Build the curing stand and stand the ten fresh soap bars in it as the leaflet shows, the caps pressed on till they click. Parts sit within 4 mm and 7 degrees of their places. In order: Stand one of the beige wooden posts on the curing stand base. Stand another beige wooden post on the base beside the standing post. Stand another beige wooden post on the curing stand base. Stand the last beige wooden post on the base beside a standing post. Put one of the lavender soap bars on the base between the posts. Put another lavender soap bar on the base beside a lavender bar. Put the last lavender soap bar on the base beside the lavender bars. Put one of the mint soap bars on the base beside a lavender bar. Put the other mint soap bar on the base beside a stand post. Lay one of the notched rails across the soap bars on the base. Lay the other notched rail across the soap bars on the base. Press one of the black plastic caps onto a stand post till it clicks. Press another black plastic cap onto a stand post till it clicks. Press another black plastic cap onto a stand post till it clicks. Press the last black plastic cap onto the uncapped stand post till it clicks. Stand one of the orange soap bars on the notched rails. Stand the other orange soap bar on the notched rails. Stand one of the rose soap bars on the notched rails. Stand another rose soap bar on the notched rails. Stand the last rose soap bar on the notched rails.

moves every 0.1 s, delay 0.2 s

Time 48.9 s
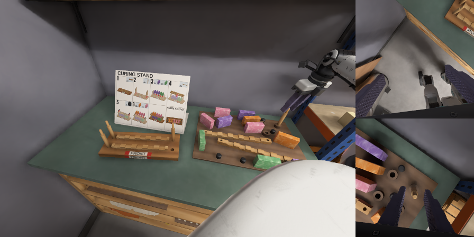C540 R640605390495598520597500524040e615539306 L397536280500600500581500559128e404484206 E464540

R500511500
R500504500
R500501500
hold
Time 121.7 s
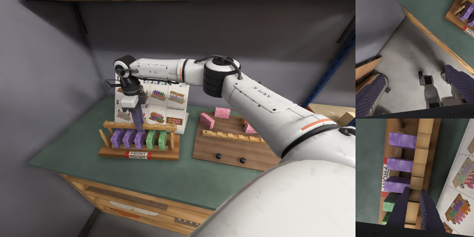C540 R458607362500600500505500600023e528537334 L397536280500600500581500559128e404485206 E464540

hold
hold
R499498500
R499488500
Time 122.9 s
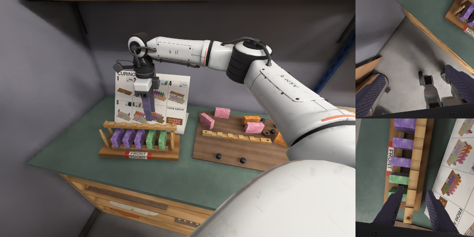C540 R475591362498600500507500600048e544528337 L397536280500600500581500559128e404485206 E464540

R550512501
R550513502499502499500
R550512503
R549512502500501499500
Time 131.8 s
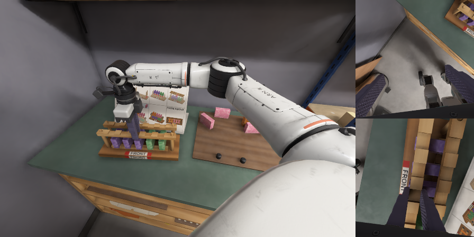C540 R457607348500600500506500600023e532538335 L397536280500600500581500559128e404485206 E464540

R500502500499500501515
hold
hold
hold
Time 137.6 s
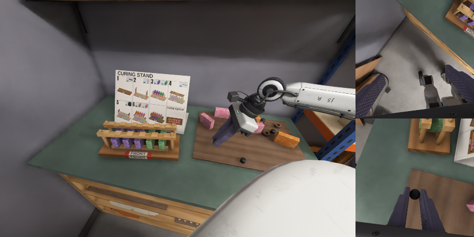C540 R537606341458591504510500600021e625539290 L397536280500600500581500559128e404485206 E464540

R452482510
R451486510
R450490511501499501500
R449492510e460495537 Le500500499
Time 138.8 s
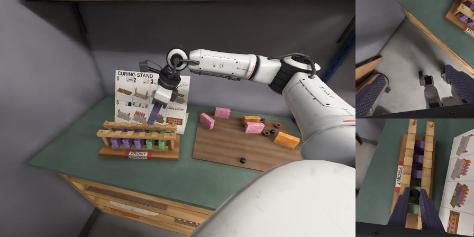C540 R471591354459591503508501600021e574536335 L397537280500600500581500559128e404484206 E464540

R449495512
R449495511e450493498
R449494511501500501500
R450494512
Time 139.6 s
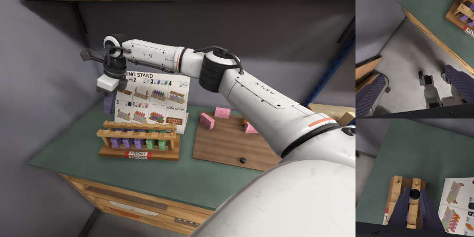C540 R426586362458591502506501600021e526533333 L397536280500600500581500559128e404484206 E464540

R494516504
R500512502
R501506501
hold
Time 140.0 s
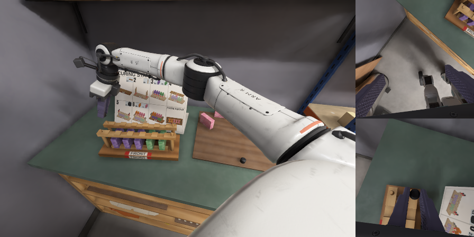C540 R419592364458591503506500600021e515536328 L397536280500600500581500559128e404484206 E464540

hold
hold
R500507499
R500515499499500500500
R500515499
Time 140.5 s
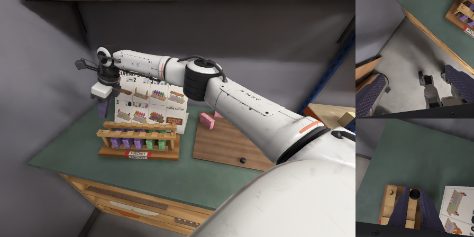C540 R420593364458591503506500600021e515536328 L397536280500600500581500559128e404484206 E464540

R500510500
R500509500
R500509500
R500506500
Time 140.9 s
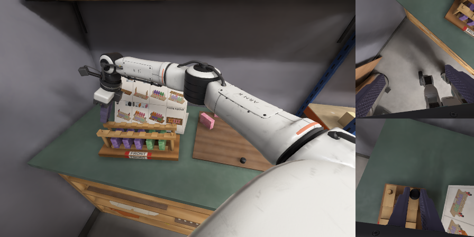C540 R420599364458591502506500600021e515539328 L397536280500600500581500559128e404484206 E464540

hold
hold
hold
R500505500
R500511500
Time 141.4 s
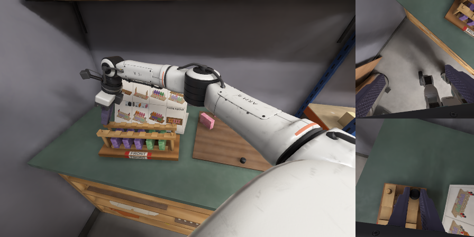C540 R420601364458591502506500600021e515541328 L397536280500600500581500559128e404484206 E464540

R501513500
R502516500
hold
R502514500
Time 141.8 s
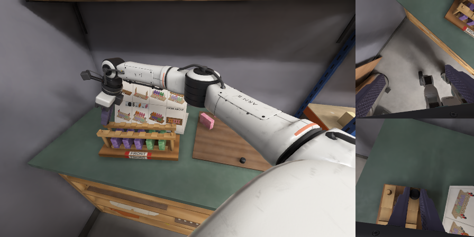C540 R419602364456590503506500600021e516541329 L397536280500600500581500559128e404485207 E464540

R502506500
R502498500
R501496500
hold
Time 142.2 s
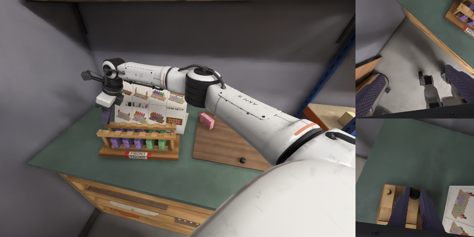C540 R419602364456590503506500600021e516541329 L397536280500600500581500559128e404485207 E464540

hold
hold
R500501499
R500502499500500500515
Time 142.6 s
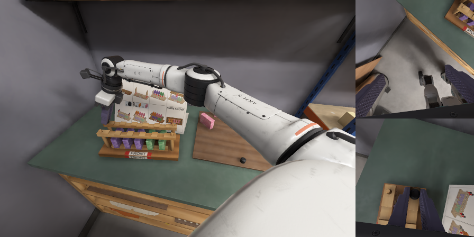C540 R420601364458591502506500600021e515541328 L397536280500600500581500559128e404484206 E464540

hold
R501501500
hold
hold
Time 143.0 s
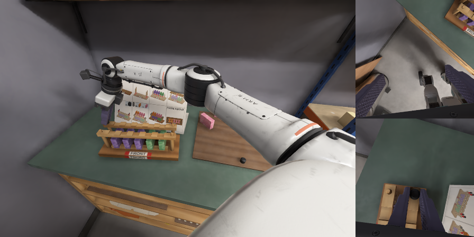C540 R420601363457590503506500600029e516541329 L397536280500600500581500559128e404484206 E464540

hold
R500498500
R500488500
R501476500
R510467498500500499500
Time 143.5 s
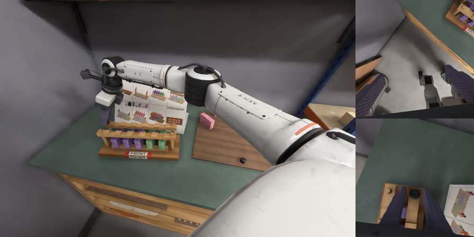C540 R420601364458591502506500600036e516541329 L397536280500600500581500559128e404484206 E464540

R521464496500500499510
R535474493500500499500
R546488490
R550500490499500499500
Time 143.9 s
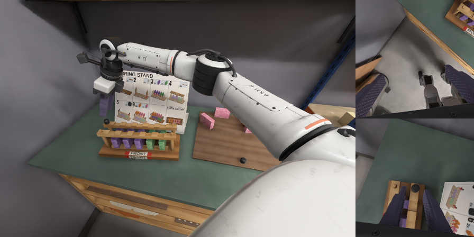C540 R426586362458591503506500600036e521534331 L397536280500600500581500559128e404485206 E464540

R551506489499500498500
R551510489499500498500
R551512489499500498500
R551513489
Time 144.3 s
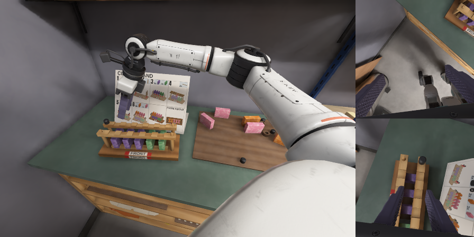C540 R448586358459591504507499600046e545533337 L397536280500600500581500559128e404485206 E464540

R550512489499500498500
R550512490
R551512490499500498500
R551512489499500498500e544501484
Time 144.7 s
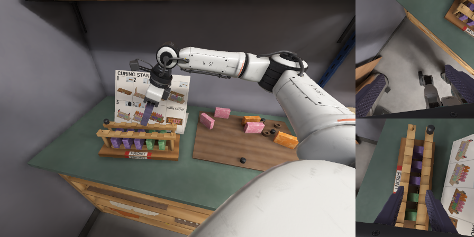C540 R470591353461592504508499600046e567535336 L397536280500600500581500559128e404485206 E464540

R551512489499500498500
R551512490499500498500
R551512490499500498500
R550512489499500498500
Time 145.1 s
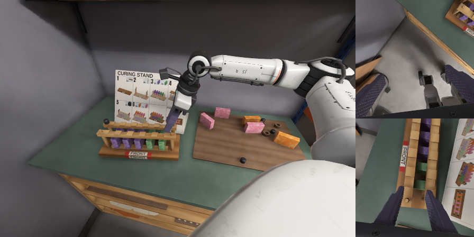C540 R493596349463593504508499600046e589537329 L397536280500600500581500559128e404485206 E464540

R550511489499500498500
R550511490499500498500
R550511490
R550511490500500498500
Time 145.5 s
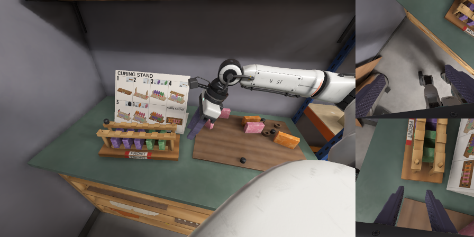C540 R515600345464593503508500600046e607539316 L397536280500600500581500559128e404484206 E464540

R550511490500501498500
R550511489499501498500
R550511489499500498500e520501457
R550511490e516502457
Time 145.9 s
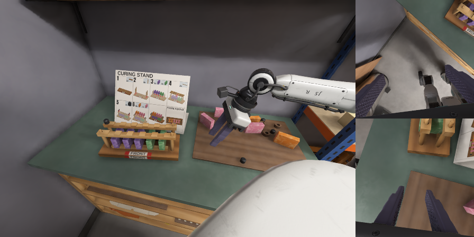C540 R538605340466594504509499600046e621540297 L397536280500600500581500559128e404484206 E464540

R549510491500500498500e513500459
R544510491e509499465
R538509492e505500471
R528508495499501499500e504500481
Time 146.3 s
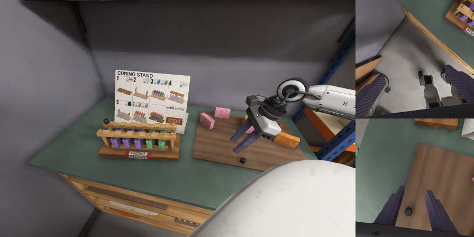C540 R560610336468595504509499600046e629540278 L397536280500600500581500559128e404485206 E464540

R519507496e502499489
R510505498e500500495
R503502499500500499500
R500500500
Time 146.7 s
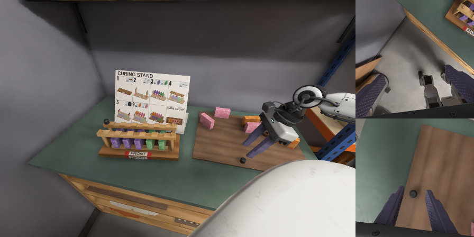C540 R571613333469595503510500600046e630540268 L397536280500600500581500559128e404484206 E464540

hold
R500501500
R500506500
R500512500
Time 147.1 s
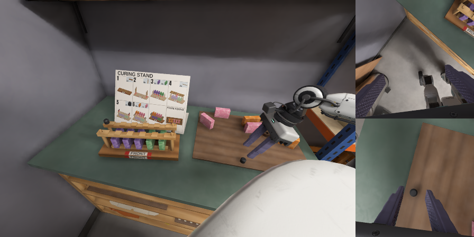C540 R571613333469595503510500600046e630540267 L397536280500600500581500559128e404484206 E464540

R500519501
R500524501
R500527500
R501526500e499504505 Le499500500
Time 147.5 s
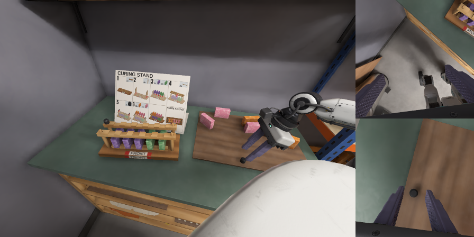C540 R571620334469595503510500600046e630540269 L397536280500600500581500559128e404484206 E464540

R500519500
R500511500
hold
R500501500
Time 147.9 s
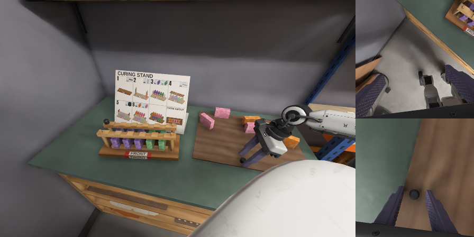C540 R571630334469595503510500600046e630541271 L397536280500600500581500559128e404485206 E464540

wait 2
R500500500500500500460
R500500500500500500460
R500500500500500500460
R500500500500500500464
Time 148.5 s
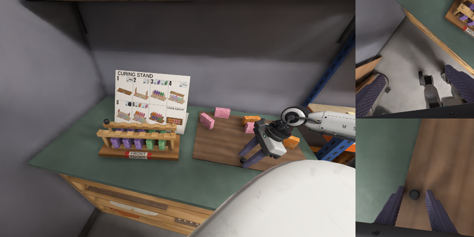C540 R571631334469595503510500600045e630541272 L397536280500600500581500559128e404485206 E464540

hold
hold
R500498500
R499488500
R495477499
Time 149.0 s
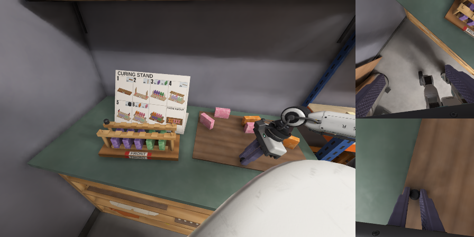C540 R571631334469595503510500600021e630541272 L397536280500600500581500559128e404485206 E464540

R480474497
R463477495e497502515
R452482495500499500500e495504526
R449486496e492502535
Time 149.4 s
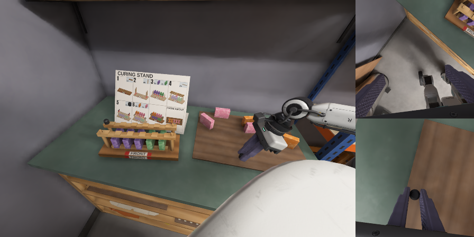C540 R565621333469595503510500599021e630540271 L397536280500600500581500559128e404485206 E464540

R448488496e488501540
R448488497e484501544
R447487498e479500548
R447488499500499501500
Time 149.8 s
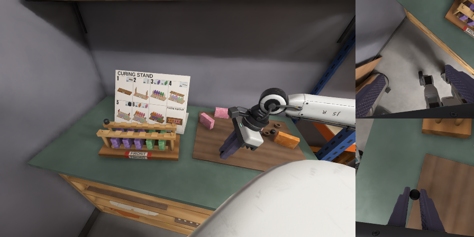C540 R542615331470595503509500600021e626541286 L397536280500600500581500559128e404485206 E464540

R448488500
R448487501
R448487502
R448488503
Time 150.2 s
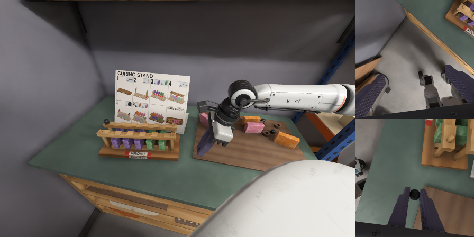C540 R519610330470595503508500600021e614540308 L397536280500600500581500559128e404485206 E464540

R448488505
R448487505500499501500e451492530
R449487506e449490525
R449487507e450491520
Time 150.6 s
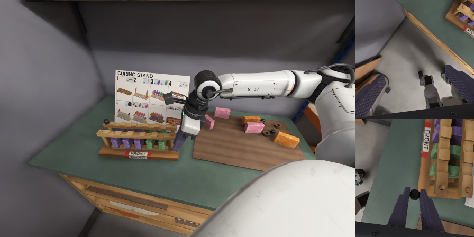C540 R496604332470595502508500600021e594539326 L397536280500600500581500559128e404485206 E464540

R449488508
R449488510
R449487511
R449487511501499501500
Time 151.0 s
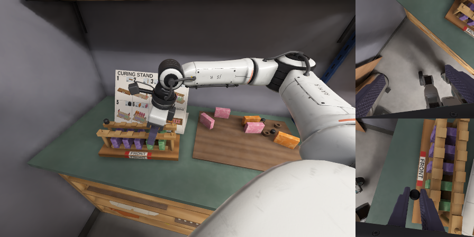C540 R473598335470595502508500600021e571535336 L397536280500600500581500559128e404485206 E464540

R450487513
R450487514
R450488515
R450488516
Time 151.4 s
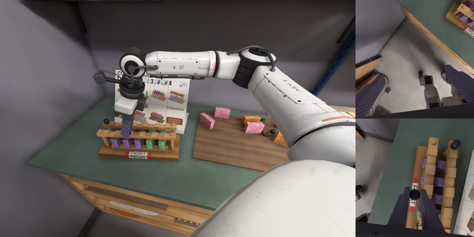C540 R450593340470595502507500600021e548533338 L397536280500600500581500559128e404485206 E464540

R451488518
R454491518501499501500
R464500514
R475510511
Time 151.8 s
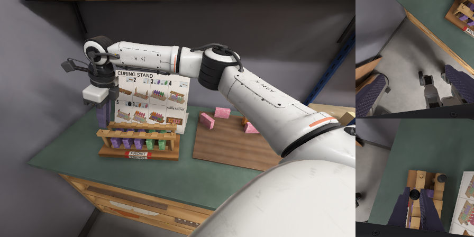C540 R428588346470595501506501600021e525531332 L397536280500600500581500559128e404485206 E464540

R488515507
R497515504
R501509502
hold
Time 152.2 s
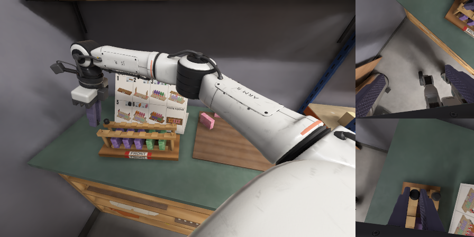C540 R419592349469595502506500600021e511533325 L397536280500600500581500559128e404485206 E464540

hold
hold
R500507500
R500514499
R500514499
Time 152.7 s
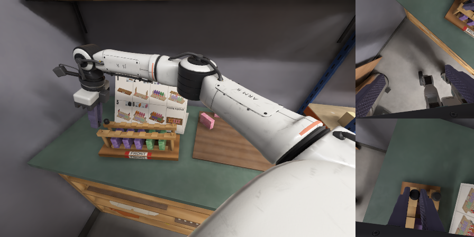C540 R419593350469595502506500600021e511534326 L397536280500600500581500559128e404485206 E464540

R500511500
R500509501
R500509501
R500506500
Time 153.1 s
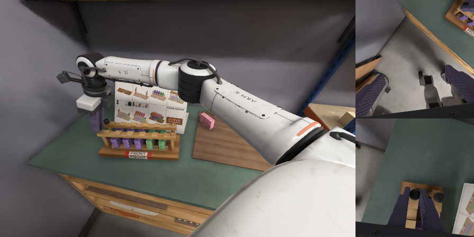C540 R419599349469595502506500600021e512537326 L397536280500600500581500559128e404485206 E464540

hold
hold
hold
R500505500
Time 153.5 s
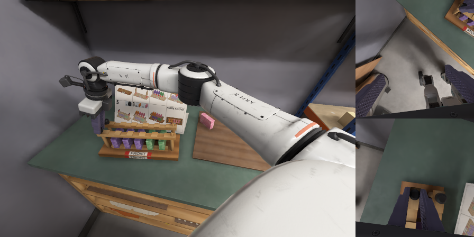C540 R419601350469595502506500600021e512538326 L397536280500600500581500559128e404485206 E464540

R500511500
R501512500500500499500
R502515500
R501515500
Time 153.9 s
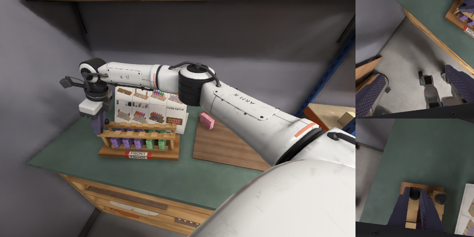C540 R418602350468595502506500600021e511539327 L397536280500600500581500559128e404485207 E464540

R502513500
R502505500
R502497500
R501495500
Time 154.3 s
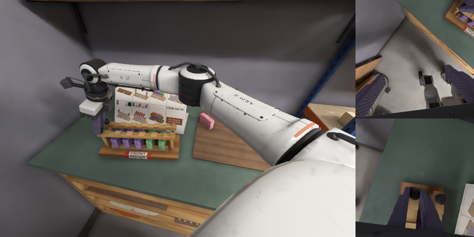C540 R418602350468595502506499600021e511539327 L397536280500600500581500559128e404485207 E464540

hold
hold
hold
R500502500
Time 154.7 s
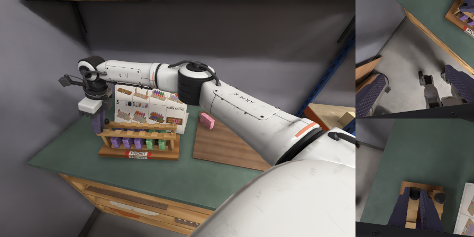C540 R419601350469595502506500600021e511538326 L397536280500600500581500559128e404485206 E464540

R500504500500500500515
hold
hold
hold
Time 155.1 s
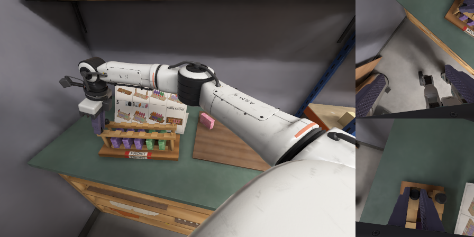C540 R419602350469595502506500600025e511538326 L397536280500600500581500559128e404485206 E464540

R500498500
R500488500
R503478500
R519477502499501499503
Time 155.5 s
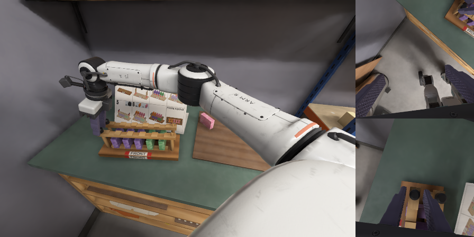C540 R419601350469595502506500600036e511538326 L397536280500600500581500559128e404485206 E464540

R535482505499501498500
R547492506500501498500e545490520
R552501506500502498500
R554505506499502497500
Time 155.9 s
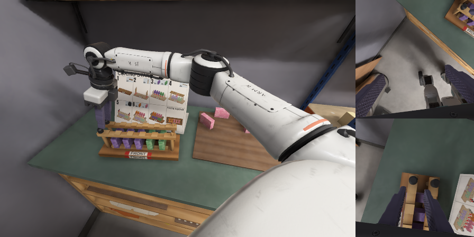C540 R429592351471596502507500600039e519533330 L397536280500600500581500559128e404485206 E464540

R553505507499501497500
R554506507499501497500
R554506507499502497500
R554506507499502497500
